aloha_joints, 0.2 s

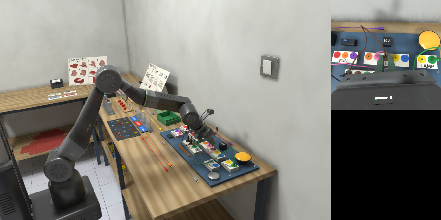R joints 15 43 66 17 37 -28, 728 -209 877, 59 2 -81, 4 -100 0, 10. Torso joints 314. Base. Camera 52 -1012 1483, 44 81 -38, 87 -49 -6
[0.270, 0.748, 1.160, 0.294, 0.649, -0.487, 0.09, 0.314, 0.000, 0.000, 0.000]

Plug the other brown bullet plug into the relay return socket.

[0.269, 0.760, 1.155, 0.295, 0.642, -0.489, 0.00, 0.314, 0.000, 0.000, 0.000]
